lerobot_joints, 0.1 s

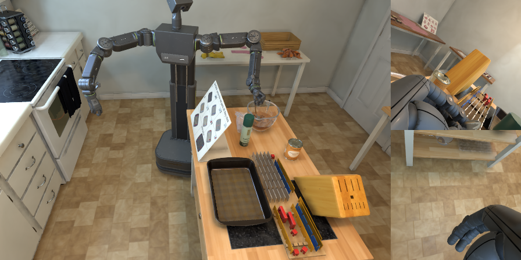R joints 95 42 -127 54 -60 62 124, 571 -394 982, -27 -44 -85, 43 74 -52, 30, tips 13 18 105, 20 60 105, 5 61 105, -8 34 55, -18 33 50. L joints 58 110 -101 107 113 35 66, 412 578 1100, 91 -35 -20, -35 -94 4, 0, tips 11 -34 103, 20 -41 105, 4 -44 105, -9 -36 47, -18 -36 43. Torso joints 833. Base. Camera 1679 447 1894, -75 -14 -64, -20 98 3
{"right_j1.pos": 94.7, "right_j2.pos": 41.7, "right_j3.pos": -127.2, "right_j4.pos": 54.4, "right_j5.pos": -60.0, "right_j6.pos": 62.4, "right_j7.pos": 124.2, "right_grip.pos": 37, "right_thumb_x.pos": 12.7, "right_thumb_y.pos": 18.2, "right_thumb_z.pos": 104.8, "right_index_x.pos": 19.6, "right_index_y.pos": 60.3, "right_index_z.pos": 105.1, "right_middle_x.pos": 5.1, "right_middle_y.pos": 60.6, "right_middle_z.pos": 104.9, "right_ring_x.pos": -8.1, "right_ring_y.pos": 33.5, "right_ring_z.pos": 55.3, "right_little_x.pos": -17.8, "right_little_y.pos": 32.8, "right_little_z.pos": 49.8, "left_j1.pos": 57.7, "left_j2.pos": 109.5, "left_j3.pos": -101.5, "left_j4.pos": 107.2, "left_j5.pos": 112.9, "left_j6.pos": 34.8, "left_j7.pos": 66.4, "left_grip.pos": 0, "left_thumb_x.pos": 11.2, "left_thumb_y.pos": -33.6, "left_thumb_z.pos": 103.2, "left_index_x.pos": 19.6, "left_index_y.pos": -40.7, "left_index_z.pos": 104.5, "left_middle_x.pos": 3.8, "left_middle_y.pos": -43.6, "left_middle_z.pos": 105.1, "left_ring_x.pos": -8.6, "left_ring_y.pos": -35.9, "left_ring_z.pos": 46.8, "left_little_x.pos": -18.5, "left_little_y.pos": -35.5, "left_little_z.pos": 43.0, "t1.pos": 832.9, "forward.pos": 0.0, "left.pos": 0.0, "turn_left.pos": 0.0}

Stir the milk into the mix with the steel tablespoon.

{"right_j1.pos": 94.7, "right_j2.pos": 41.7, "right_j3.pos": -127.2, "right_j4.pos": 54.5, "right_j5.pos": -60.0, "right_j6.pos": 62.3, "right_j7.pos": 124.2, "right_grip.pos": 37, "right_thumb_x.pos": 12.8, "right_thumb_y.pos": 18.1, "right_thumb_z.pos": 104.9, "right_index_x.pos": 19.5, "right_index_y.pos": 60.3, "right_index_z.pos": 105.1, "right_middle_x.pos": 5.2, "right_middle_y.pos": 60.1, "right_middle_z.pos": 105.8, "right_ring_x.pos": -8.1, "right_ring_y.pos": 33.4, "right_ring_z.pos": 55.1, "right_little_x.pos": -17.6, "right_little_y.pos": 32.8, "right_little_z.pos": 49.9, "left_j1.pos": 58.5, "left_j2.pos": 105.4, "left_j3.pos": -99.3, "left_j4.pos": 100.9, "left_j5.pos": 112.5, "left_j6.pos": 31.5, "left_j7.pos": 68.3, "left_grip.pos": 0, "left_thumb_x.pos": 18.6, "left_thumb_y.pos": -67.2, "left_thumb_z.pos": 81.4, "left_index_x.pos": 12.7, "left_index_y.pos": -19.2, "left_index_z.pos": 90.7, "left_middle_x.pos": 4.3, "left_middle_y.pos": -29.4, "left_middle_z.pos": 96.7, "left_ring_x.pos": -8.8, "left_ring_y.pos": -36.0, "left_ring_z.pos": 46.5, "left_little_x.pos": -18.1, "left_little_y.pos": -35.6, "left_little_z.pos": 43.1, "t1.pos": 833.0, "forward.pos": 0.0, "left.pos": 0.0, "turn_left.pos": 0.0}
